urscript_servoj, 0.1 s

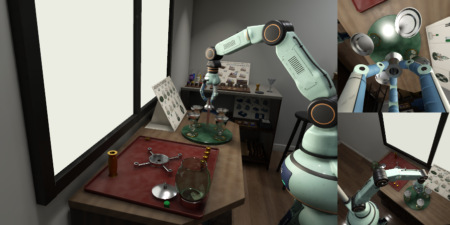R joints 33 32 80 2 64 17, 479 -311 219, 0 -1 -100, 63 -78 1, 28, tips 0 -21 146, 19 11 146, -21 11 146. Torso joints 315. Base. Camera 352 1048 562, 25 -92 -31, -96 -27 4
servoj([0.5787, 0.5535, 1.3951, 0.0427, 1.1181, 0.2966])
rq_move(204)
set_thumb([0.000, -0.021, 0.146])
set_index([0.019, 0.011, 0.146])
set_middle([-0.021, 0.011, 0.146])
set_torso([0.315])
set_base([0.000, 0.000, 0.0000])

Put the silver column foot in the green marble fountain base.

servoj([0.5707, 0.5843, 1.4198, 0.0326, 1.0706, 0.3072])
rq_move(230)
set_thumb([0.000, -0.011, 0.141])
set_index([0.003, 0.002, 0.138])
set_middle([-0.006, 0.003, 0.138])
